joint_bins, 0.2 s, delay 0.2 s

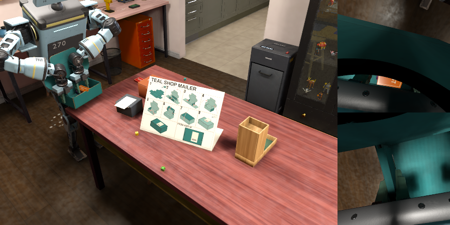R joints 116 48 -115 115 87 -72 -123, 404 -235 61, -14 -3 -99, -16 99 -1, 9. L joints 117 -5 -113 93 90 -67 -72, 380 -91 69, 0 0 -100, -17 99 0, 62. Torso joints 417. Base. Camera 1922 -837 1006, -58 57 -58, 72 70 -3

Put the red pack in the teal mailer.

128 128 128 128 128 128 128 0 141 133 140 137 140 118 127 143 128 128 128 128
